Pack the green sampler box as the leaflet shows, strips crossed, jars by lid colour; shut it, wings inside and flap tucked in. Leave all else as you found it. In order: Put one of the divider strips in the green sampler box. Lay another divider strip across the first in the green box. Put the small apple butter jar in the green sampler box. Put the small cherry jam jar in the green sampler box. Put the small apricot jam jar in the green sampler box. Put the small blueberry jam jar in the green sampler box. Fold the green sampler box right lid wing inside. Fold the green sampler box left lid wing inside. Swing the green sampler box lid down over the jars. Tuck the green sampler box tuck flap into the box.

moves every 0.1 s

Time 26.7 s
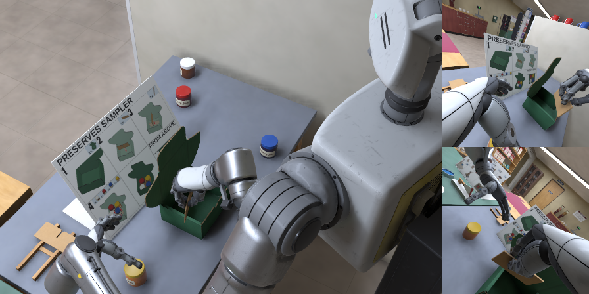C549 R477791455492599513403489522000t517543634i526557636m506559635r489547560e590766458 L439798428571562532550487414104t507527626i525371625m507371625r489370621e477749328

R502511538500518493500t500512496e486494513 L471513511490491514500
R501516537500517494500t500512496e486494508 L471514512490492514500
R501520534500516494500t500512496e487493514 L471514512490492514500
R502520527500513495500t500512496e489494514 L471514512490492514500
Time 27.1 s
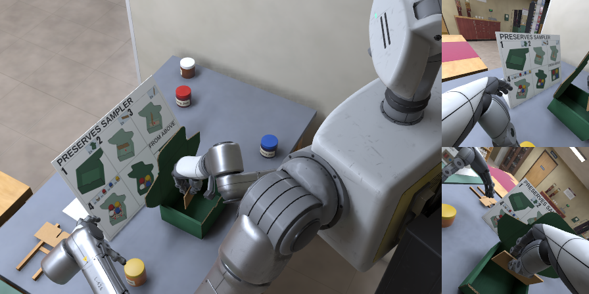C549 R477799470505599513411499545000t517543634i526557636m506559635r489547560e585763464 L425805432554579530562486423104t507527626i525371625m507371625r489370621e474749334

R501515519500509497500t500512496 L471514513490492514500
R501508510t499512496 L470515514490491514500
R502502503500501500500t499512496 L469515516491491515500
Rt499512496 L468515517491492515500
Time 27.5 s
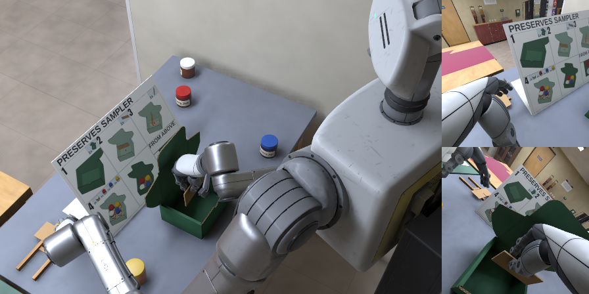C549 R477802474507599512413500550000t517543634i526557636m506559635r489547560e583762465 L410812438534591523574489433104t507527626i525371625m507371625r489370621e471752344

Rt499512496 L467516519490492514500
Rt499512496 L464516523490492514500
Rt499512496 L462515526490492514500
Rt499512496 L463514527491492513500
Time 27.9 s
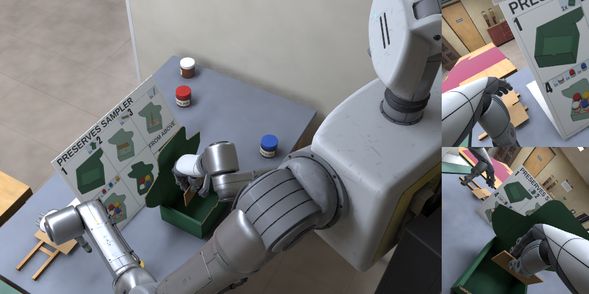C549 R477802474507599512413500550000t517543634i526557636m506559635r489547560e583762465 L393819447515598512582494443104t507527626i525371625m507371625r489370621e468753362

Rt499512496 L466513526491493512500
Rt499512496 L474509520493495510500
Rt499512496 L483505514495496507500
Rt499512496 L492503507
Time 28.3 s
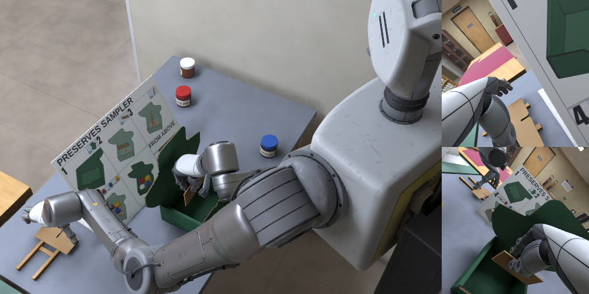C549 R477802474507599512413500550000t517543634i526557636m506559635r489547560e583762465 L382823454504600504586499450104t507527626i525371625m507371625r489370621e465750381

Rt499512496 L499501503499499502500
Rt499512496
Rt499512496 L502499499
Rt499512496
Rt499512496
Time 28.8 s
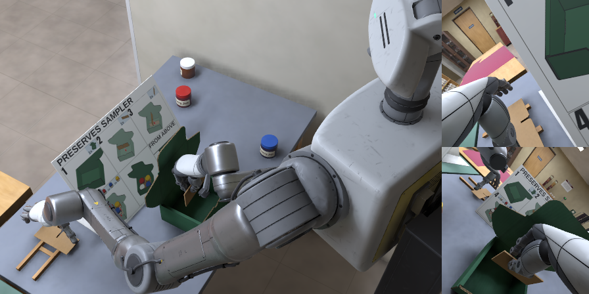C549 R477802474507599512413500550000t517543634i526557636m506559635r489547560e583762465 L381824454502600503587500450104t507527626i525371625m507371625r489370621e465750383

R501503500501501501500t499509497i498495498m500497499
R500512500502503503500t499507498i499496499m500498500
R500520500502503503500t498506498r500499501
R501524501501502502500t498505498i499496499m500498499r500499502
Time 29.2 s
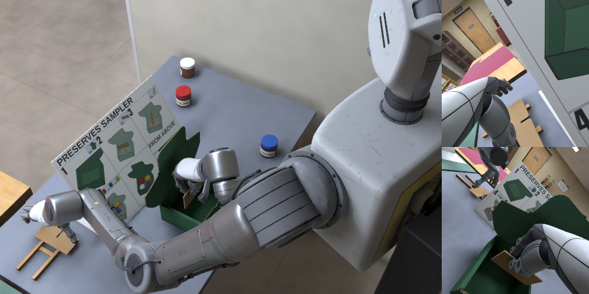C549 R477807474505599514415497552000t517543635i526558636m507559636r489547560e584763463 L381824454502600503587500450104t507527626i525371625m507371625r489370621e466750383

R502526501t498504499i499497499r500498503
R502526500500500501500t499504499m500499499r500499503
R501525500t499504499r500499503
R501525499t499504499r500499503e497498503
